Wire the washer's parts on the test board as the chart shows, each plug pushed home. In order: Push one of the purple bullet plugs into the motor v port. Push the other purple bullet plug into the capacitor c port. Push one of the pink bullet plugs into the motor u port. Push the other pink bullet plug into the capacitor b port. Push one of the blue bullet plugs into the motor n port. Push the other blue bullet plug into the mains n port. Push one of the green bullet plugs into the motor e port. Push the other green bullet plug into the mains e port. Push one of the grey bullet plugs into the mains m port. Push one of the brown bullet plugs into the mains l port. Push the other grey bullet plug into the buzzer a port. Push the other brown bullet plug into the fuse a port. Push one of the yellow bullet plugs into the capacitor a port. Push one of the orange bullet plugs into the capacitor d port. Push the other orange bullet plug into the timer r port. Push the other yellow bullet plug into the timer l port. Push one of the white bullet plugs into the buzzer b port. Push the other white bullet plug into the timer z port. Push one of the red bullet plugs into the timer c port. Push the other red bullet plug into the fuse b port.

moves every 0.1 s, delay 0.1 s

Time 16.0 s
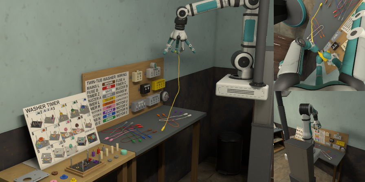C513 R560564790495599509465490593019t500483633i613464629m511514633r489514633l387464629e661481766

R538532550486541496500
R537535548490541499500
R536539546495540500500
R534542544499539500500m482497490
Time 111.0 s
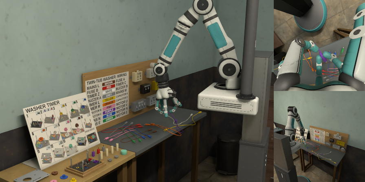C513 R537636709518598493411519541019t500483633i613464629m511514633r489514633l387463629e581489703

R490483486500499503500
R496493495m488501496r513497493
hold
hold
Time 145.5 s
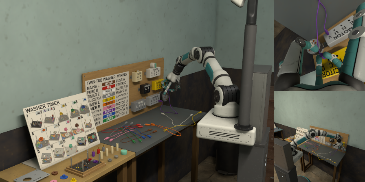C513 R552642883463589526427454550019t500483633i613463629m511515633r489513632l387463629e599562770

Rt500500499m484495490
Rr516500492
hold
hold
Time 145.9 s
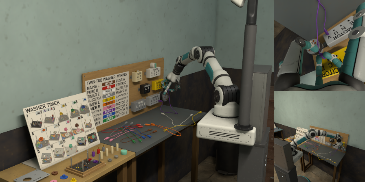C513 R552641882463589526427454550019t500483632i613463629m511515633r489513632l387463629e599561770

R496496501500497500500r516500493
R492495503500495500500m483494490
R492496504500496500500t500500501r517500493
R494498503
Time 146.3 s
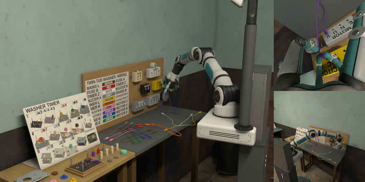C513 R550641883462589524425455548019t500483632i613463629m511515633r489513632l387463629e598564771

R495497502502500503500m483494489
R496497502504501507500t500501500r517501493
R496496502506502509500
R496497503507502510500
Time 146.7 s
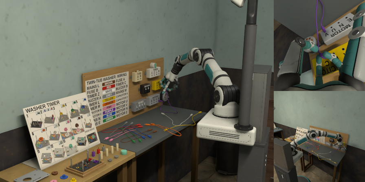C513 R547640885456586527427449546017t500483633i613463629m511513632r490512632l387463629e599563771

R497496502505502507500m482497490r517503493
Rr517505494
Rm481499491
R498496500r517506495
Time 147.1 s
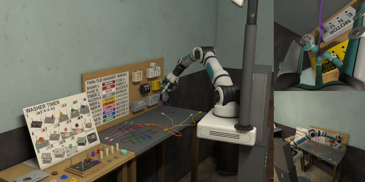C513 R547640886451581532432441544016t500483633i613463629m511511631r490511631l387463629e600561770

Rm481500492
Rm481501492r518507495
hold
Rm480502493
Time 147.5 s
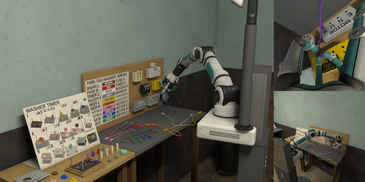C513 R547640886451581532432441544016t500483633i613463629m511511631r489511631l387463629e600561770

R497496500502500502500t500499500r518508496
R495496502505501507500m480503493
R494497503507502510500r519509496
R493497503506502509500m480504493
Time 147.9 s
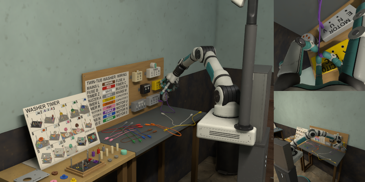C513 R546640886446576536437435543016t500483633i613463629m511511631r489512631l387463629e601559769

R492497503505502507500m480505494r519510496
Rm480506494
R494497502m480507495r520509496
R494497502r521510496
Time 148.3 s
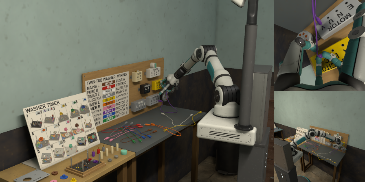C513 R545640887441570541443429540017t500482633i613463629m510510630r488513632l387463629e601559769

R494498502m480509496
hold
R494498502m480510497r522511497
Rm480511497
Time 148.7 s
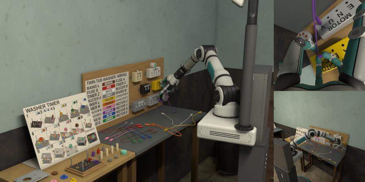C513 R545640887441570541443428540017t500482633i613463629m510510630r489513631l387463629e601559769

Rm479512498
Rr522511497
Rm479513498r522512497
R494499502t500497500m481516498r521515497
R496499501t500494500m483521499r518518497
R498500500t500491500m486525499r515522497
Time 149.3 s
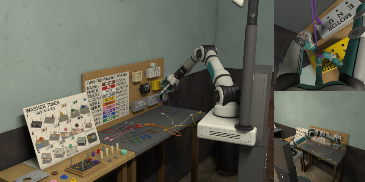C513 R545641887441570541443428540018t500482633i613463629m511511631r489513632l387463629e601559769

R498499500t500492500m488526499r513523497
R498498501m489524498r511521497
R498496500m489520498r512519497
R499495500t500499500m488518499r511517498
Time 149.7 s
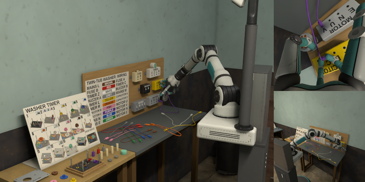C513 R546643886441570540443428540040t500472633i613463629m512525631r489525631l387463629e602559769

R499494500m490514500r511514499
R498494500m490512500r510512499
R498493500m491509501r509510500
R499493500m491508501r509508500
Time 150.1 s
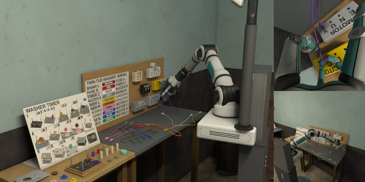C513 R547644886441570541443429540048t500471633i613463629m513532631r489531631l387463629e602558769

R502492498m492506501r508507500
R505491496m492504500r508506500
R510489493m492502499r507503499
R515488489m493500498r507501498
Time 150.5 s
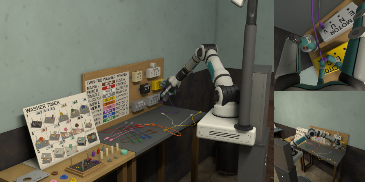C513 R549643885441570540443429540052t500471633i613463629m513534635r488534635l387463629e603556767

R520489485m493497496r507497496
R521496481499500499500t500501500m509496502r492493499
R518502475496501494500m512495503r491489500
R510509468492502489500m511496503r492490500
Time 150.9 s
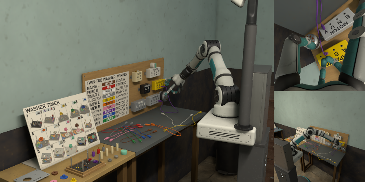C513 R557640878443571540442430541047t500472633i613463629m512532635r489530632l387463629e607548761

R500515463488502485500
R491520463486503481500t500501500i499501501m502498500r498499500l501500501
R486522465485504480500i500501500m501499499r500499500
R483524467484504480500m498497496
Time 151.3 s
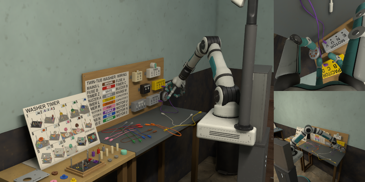C513 R557646865459586530431449552044t500472633i613463629m520528636r483523632l387463629e603545757

R482526469484504480500i501500499m497497497
R482526471484504480500m497497498l500500499
R483525474486503482500t500499500m498497499
R485524478488503486500l499500499
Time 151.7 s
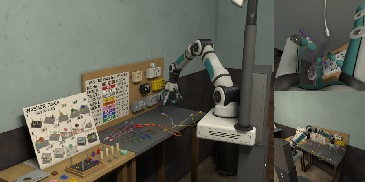C513 R551658851488599510425484564041t500473633i613464629m518525633r484522632l388463630e592550759

R488522483490502490500m499498500
R492517489494501493500l498500498
R496509494l496499496
R500501498499500499500
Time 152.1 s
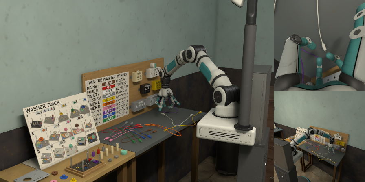C513 R546668843505600496426506567039t500472633i613464629m516523633r484522632l390464632e584560763

R501499499l497499498
Rl497499498
R500502498
R501510496
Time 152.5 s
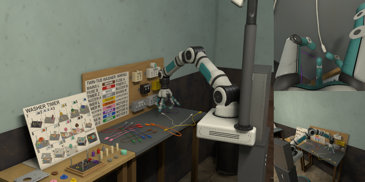C513 R546668843506600495426508567039t500472633i613464629m516522633r484522632l388464630e583561764

R501518495500499501500
R501521495
R501519497
R501515498
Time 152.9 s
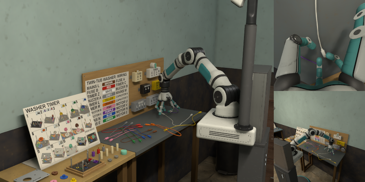C513 R546675841505600495426507566039t500472633i613464629m516522633r484522632l388464630e582563765

R500509499
R500504499
R501502499
hold
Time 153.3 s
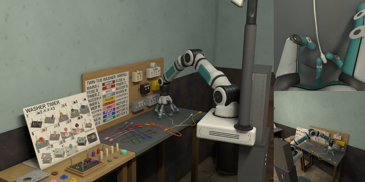C513 R546680841505600495425507566039t500472633i613464629m516522633r484522632l388464630e582565766

hold
R501501498t500501500
Rt500505500m497497500r502497500
Rt500508500m495494501r505494501
Rt500505500r506492501
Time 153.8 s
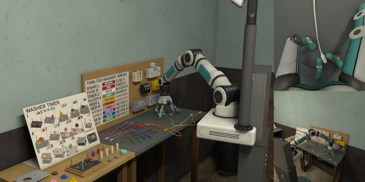C513 R546680841505600495425507566037t500474633i613464629m516521632r484522632l388464630e582565766

Rt500504500r503496501
Rm499500500r502499500
Rt500502498i498500502m498498498r502499498l500500499
Rt500504497i495501504m496496497r504496497l502501502
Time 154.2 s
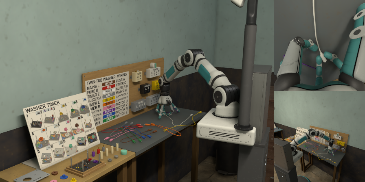C513 R546680841505600496425506566024t500480633i613464629m513516633r487516633l388464630e582565766

Rt500505497i494501505m495495497r504495497l506502505
Ri494502505l506502505
Ri494502505l506502505
Rt500502499i494502505r505498498l506502505
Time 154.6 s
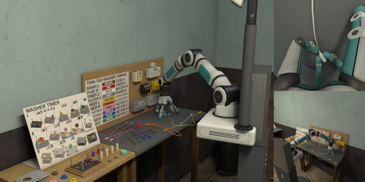C513 R546681841505600495425507566018t500484630i608465633m512513631r488513631l394466635e582565766

Ri494502504m495498498
R500498499i494502504
R500496499t500502499i494502504r505497498
R500492499i494502504l504501503
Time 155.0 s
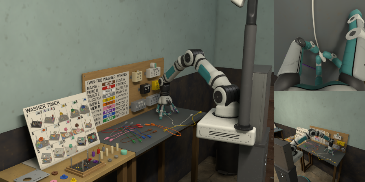C513 R546680841505600495425507566017t500485630i603467637m512512632r488513632l396466637e582565766

R501486499i493502504l503501502
R501480500t500498502i512496491m498502501r503501500l492497493
R500477500t500498503i512496491r503502501
R500479499t500498503i512496491m497503501r504502500
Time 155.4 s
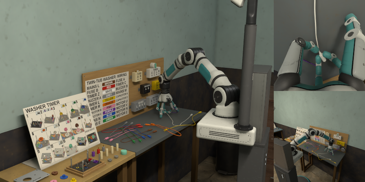C513 R546674841505600495425507566018t500484632i604466637m512513632r488513633l396466637e583561764

R500483499t500499501i506498494l493498494
R501490499m496501500r504500498
Rm495501499r505500498
Rr505499497
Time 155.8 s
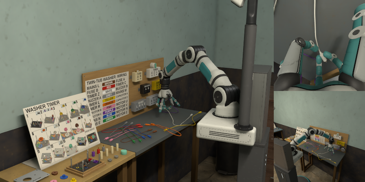C513 R546668841505600495425507566021t500483633i611464630m512514634r488515634l388464630e583559763

Ri500500501m494500498
Rr506498497
R507498498501505500500i500500501m494500498r506498497
R516497498501511500500
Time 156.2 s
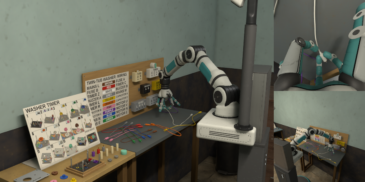C513 R546668841505600495425507566021t500483633i613463629m512515634r488515634l387464629e583559763

R525496498500517500500m493500498r507498497
R529496498500521500500i501500499r507497496
R531496499500524500500m493499497
R532498499500526500500i502499498m492499497r508497496
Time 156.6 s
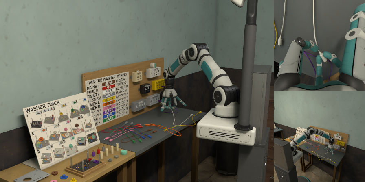C513 R557667841504600495447506585021t500483633i611464631m512514634r488515634l387464629e590554762

R532499499500527500500
R531500498500528500500r508497495
R529501498500528500500t500501499i501500499
R529503498500527500500r509497495
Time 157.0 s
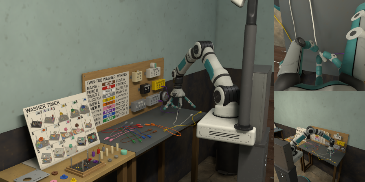C513 R570667841501600493486507599020t500482633i613463629m511514633r488515633l387464629e597551762

R526506497500523499500m491499496r509497495
R522507496500520499500
R517511496500514500500i502499498r510496495
R511514497500509500500
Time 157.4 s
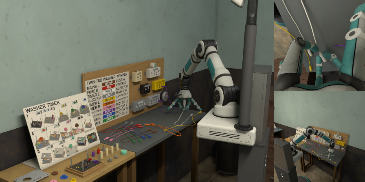C513 R581671840499600493520507598020t500483633i611464631m511514633r488514633l387464629e601551762

R506516497m490500496
R502515498501501500500r510497494
R500512499
R500508499r511497494
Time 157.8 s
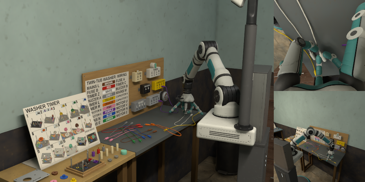C513 R583678839499600494525507597019t500483633i613463629m511514633r489514633l387464629e601553765

R500505499
R500503499t500499500m490501496r510498494
Rt500495500m492504496r508501494
Rt500490500m495508496r506505495
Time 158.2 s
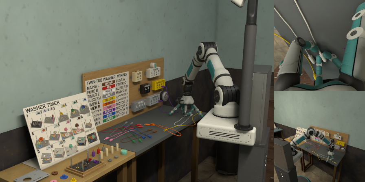C513 R583680839499600494525506597019t500483632i613463629m511514633r489514633l387464629e601554765

Rt500486500m497512496r503509495
Rm500513497r500510496
Rt500495500m501510498r499508497
Rt500499500m500508500r500506499
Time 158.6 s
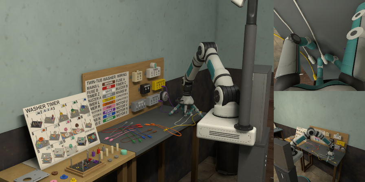C513 R583680839499600494525506597040t500469632i613463629m512524630r488523629l387464629e601554765

R501498499t500501500r500505501
R501496499m500502502r500503502
R501492499
R500488498m504497502r497497502
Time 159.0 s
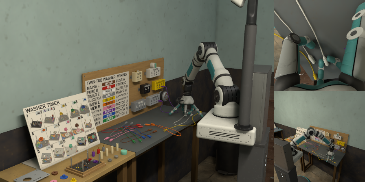C513 R583679839499600494525506597050t500469632i613463629m514532631r486530630l387464629e601553765

R500485498t500503500m505495501r498493502
R501482499t500501500i499500501m503494500r497495501l501500500
R501477499t500502499i497501503m500494499r499496499l503501502
R501474499t500499501i500501500m499497501r499498501l499500499
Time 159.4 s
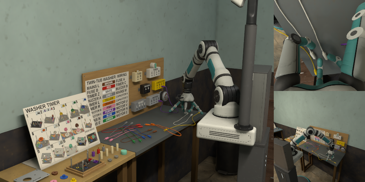C513 R583673839499600494525506597045t500471632i613463629m518527632r483525632l388464630e602550762

R500480499t500497501m501500501r499500501
Rt500499500i501500499m500499500r501499500l499500500
R500498499i502499498m499498500r501499500l500499500
Rt500499500m500500501r501500500
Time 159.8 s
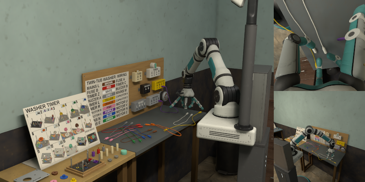C513 R583667839499600494525506597045t500469633i610465632m518525632r483524632l387464629e602548760

Rt500501499i502499498m499499499r501499499l501500501
Rt500499500i502499498m500499500r500499500l499500499
Rt500503500m499498500
Rt500500501m500499500l499500499
Rt500502499i499500501m498498499r502498499l501500501
R498498497t500501500i501500499m500501500r500501500l498500498
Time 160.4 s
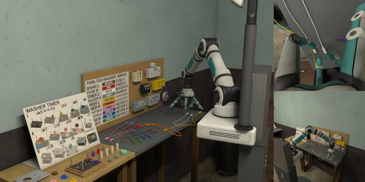C513 R583667839499600494525506597041t500471632i612463630m517523632r483522632l389464631e602548760

R487495490t500503499i500501500m499499500r501499500l499500499
R475493482501501500500t500504499i498501502m498498499r502498499l501500501
R465494475501502500500t500505498i494502505m497496498r502496498l505501504
R458496471t500499501i503498497m501501501r499501501l496499496
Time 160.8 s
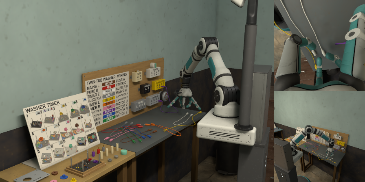C513 R577665836499600494526506597037t500473631i610465632m516522632r485521632l390464632e600546757

R455498469501501500500i504498496l496499496
R454499468501502500500
R454499468501502500500l498499498
R454500469501502500500
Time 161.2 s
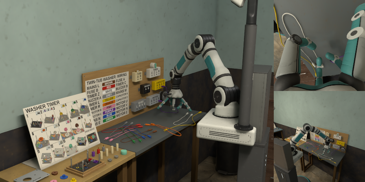C513 R555665821499600496529504596039t500473632i612463630m516522632r484522632l388464630e590541749

R454501469
R454501469501501501500
R454502469501502501500
R454503469501502500500
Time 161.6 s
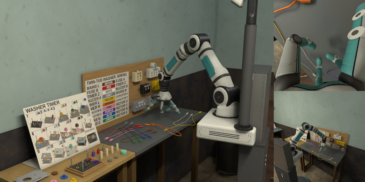C513 R535665808499600498531502595039t500473632i613463629m516522633r484522633l387463629e582541743

R455504470
R458506471501501500500
R465509475
R473511482500501499500
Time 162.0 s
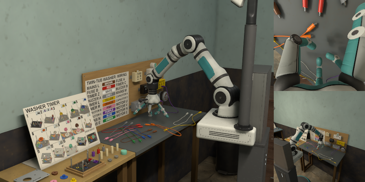C513 R518668796500600499533500595039t500473632i613463629m516522633r484522633l387463629e574542739

R486513491498501495500
R496514497496500490500
R500512500496500491500
R501509501498500494500
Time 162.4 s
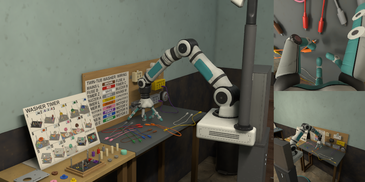C513 R510673791509600497534500594039t500473632i613463629m516522633r484522633l387463629e566549740

R502505500499500497500
R501503499
hold
R502499500
